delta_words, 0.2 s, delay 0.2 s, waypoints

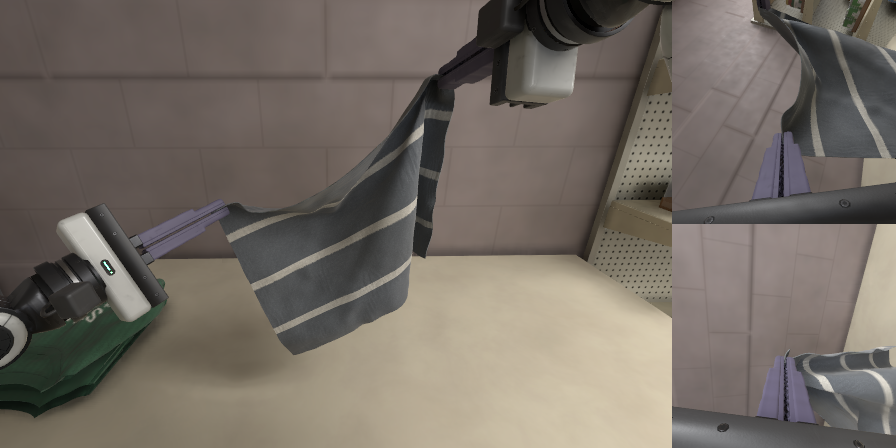R 148 -18 461, -18 25 95, -3 96 -26, 2. L -173 159 443, 60 -19 78, 46 88 -14, 2. Base. Head 0 22. Camera 1363, 0 38 93, 100 0 0

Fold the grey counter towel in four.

R right 10 down 24 near 11 tipnear 2 ccw 6 tipleft 1 close 2 L left 19 up 22 near 9 tipnear 5 ccw 2 tipleft 9 close 2 B500500500 E496502
